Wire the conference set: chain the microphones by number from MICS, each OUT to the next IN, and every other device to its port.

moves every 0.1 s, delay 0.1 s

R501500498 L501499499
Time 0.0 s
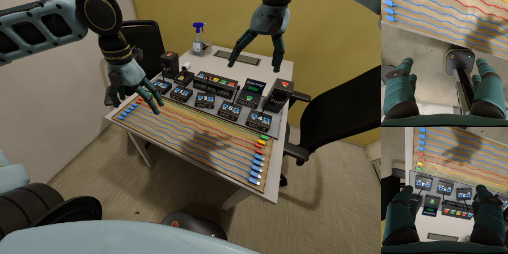C552 R548550350500600500403500523112t519434631i519566631m481566631r481434631e565514278 L460571327500600500597500477112t519566631i519434631m481434631r481566631e395529289 E513552

R501498498 L501497499
R501493498e499495501 L501492499e501493501
R501485498e499487501 L500485498e501485501
R501476498e499479501 L500477498e501477501
R501469498e497476502 L501470498e501472501
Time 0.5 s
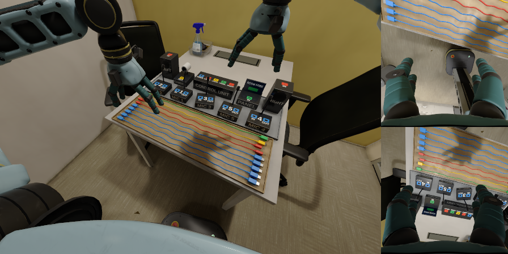C552 R548550350500600500403500523112t519434631i519566631m481566631r481434631e565514277 L460570327500600500597500477112t519566631i519434631m481434631r481566631e395528289 E513552

R501465498e495474503 L501465499e502469501
R501466498e495474502 L501465499e502469501
R501470498e497474501 L501469499e501471501
R500473498e499474501 L501472498e501472501
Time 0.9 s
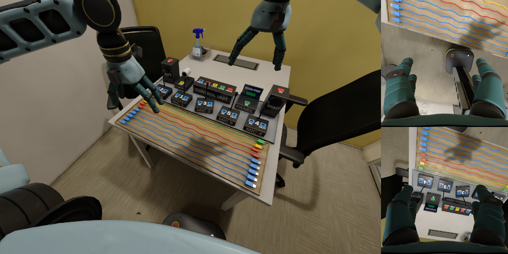C552 R548549350500600500403500523112t519434631i519566631m481566631r481434631e564514278 L460569327500600500597500477112t519566631i519434631m481434631r481566631e395528290 E513552

R500472498e499474501 L501472498e501472501
R501471498e499474501 L501471498e501471501
R501471498e499474501 L501471499e501471501
R501471498e499474501 L501471499e501471501
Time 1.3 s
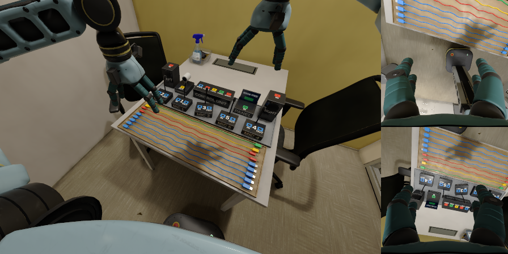C552 R548549350500600500403500523112t519434631i519566631m481566631r481434631e564514278 L460569327500600500597500477112t519566631i519434631m481434631r481566631e395528289 E513552

R501472498e499473501 L501471499e501471501
R501474498e501472501 L501473499e500472501
R501479498e503473500 L500478498e500474501
R501486498e502482500 L500486498
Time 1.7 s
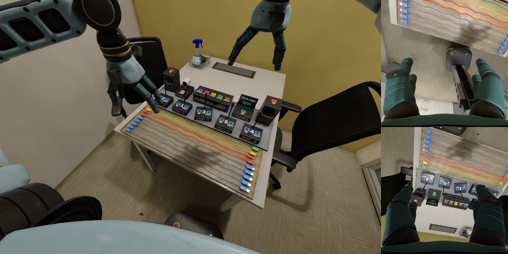C552 R548549350500600500403500523112t519434631i519566631m481566631r481434631e564514278 L460569327500600500597500477112t519566631i519434631m481434631r481566631e395528289 E513552

hold
L501497499
hold
hold
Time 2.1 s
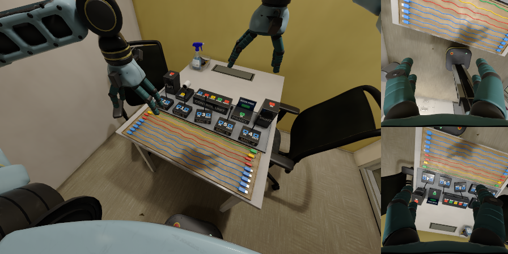C552 R548551350500600500403500523112t519434631i519566631m481566631r481434631e565514278 L460571327500600500597500477112t519566631i519434631m481434631r481566631e394529289 E513552

hold
R501499497
B502502499
B507509495
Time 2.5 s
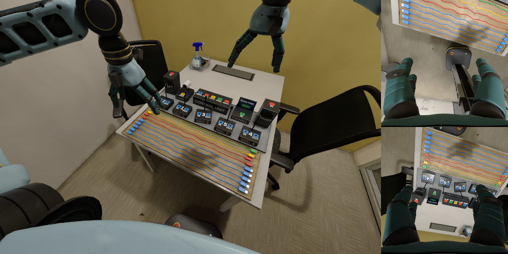C552 R548550350500600500403500523112t519434631i519566631m481566631r481434631e565514278 L460571327500600500597500477112t519566631i519434631m481434631r481566631e395529289 E513552

B514518489
B521527484
B528534479
B533540476
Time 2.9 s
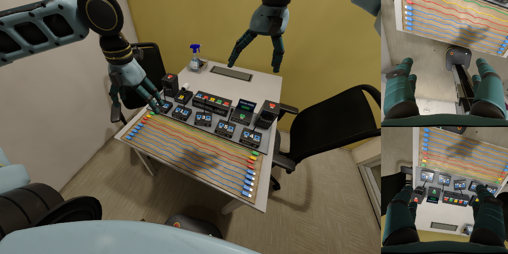C552 R548550351500600500403500523112t519434631i519566631m481566631r481434631e565515278 L460570328500600500597500477112t519566631i519434631m481434631r481566631e395529288 E513552

B537545473
B540548471
B541549469
B541549469
